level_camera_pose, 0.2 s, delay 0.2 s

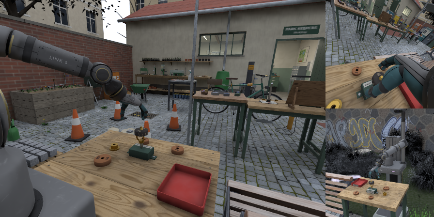R -118 194 611, -10 94 31, 96 2 26, 70, tips 13 -2 105, 18 80 106, 3 81 105. Base. Camera 361, 0 25 97, 100 -2 0
R470549403490594531596502526070t500500500i500500500m500500500 B500500500

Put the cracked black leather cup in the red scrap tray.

R479559400504592539599500488069
